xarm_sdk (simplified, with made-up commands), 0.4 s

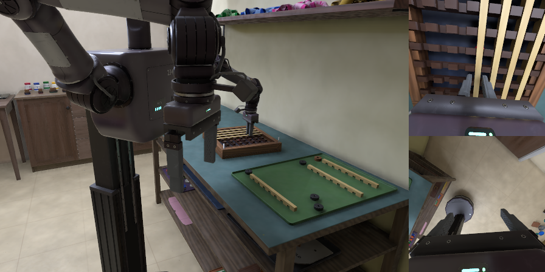R 433 -358 389, 0 0 -100, 0 -100 0, 110. L 190 779 64, 0 0 -100, -69 73 0, 23. Base. Camera 642 -752 608, -41 85 -34, 90 44 0
right.set_servo_cartesian([433.0, -357.8, 389.5, -180.0, 0.1, 0.0])
right.set_gripper_position(850)
left.set_servo_cartesian([190.2, 779.3, 64.0, -179.9, 0.0, -136.6])
left.set_gripper_position(179)
base.move(0.0, 0.0, 0.0)

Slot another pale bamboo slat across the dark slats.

right.set_servo_cartesian([433.1, -357.8, 389.4, -180.0, 0.1, 0.0])
left.set_servo_cartesian([205.4, 746.2, 103.4, -180.0, -0.1, -134.1])
left.set_gripper_position(141)
base.move(0.1, 0.0, 0.0)
